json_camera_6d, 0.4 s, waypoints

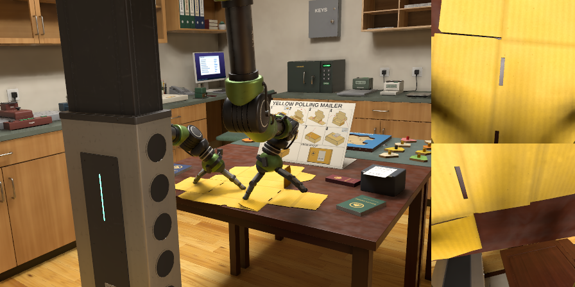R 192 178 1340, 13 98 -15, 87 -18 -46, 126, tips 0 -102 128, 12 103 128, -12 103 128. L 16 166 1579, 22 80 55, 87 10 -49, 126, tips 0 104 126, 12 -103 128, -12 -103 128. Base. Camera 501, -4 -98 -21
{"right": {"position": [0.192, 0.178, 1.340], "rotation": [0.480, 0.071, 0.874, 0.868, -0.182, -0.462], "gripper": 0.126, "thumb": [0.000, -0.102, 0.128], "index": [0.012, 0.103, 0.128], "middle": [-0.012, 0.103, 0.128]}, "left": {"position": [0.016, 0.166, 1.579], "rotation": [0.443, -0.589, 0.676, 0.869, 0.097, -0.486], "gripper": 0.126, "thumb": [0.000, 0.104, 0.126], "index": [0.012, -0.103, 0.128], "middle": [-0.012, -0.103, 0.128]}, "base": [0.000, 0.000, 0.000]}

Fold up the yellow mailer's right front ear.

{"right": {"position": [0.192, 0.183, 1.342], "rotation": [0.480, 0.069, 0.875, 0.868, -0.181, -0.462], "gripper": 0.126, "thumb": [0.000, -0.108, 0.121], "index": [0.012, 0.102, 0.129], "middle": [-0.012, 0.102, 0.129]}, "left": {"position": [0.014, 0.183, 1.581], "rotation": [0.447, -0.584, 0.678, 0.870, 0.108, -0.481], "gripper": 0.126, "thumb": [0.000, 0.095, 0.133], "index": [0.012, -0.102, 0.129], "middle": [-0.012, -0.085, 0.139]}, "base": [0.000, 0.000, 0.000]}
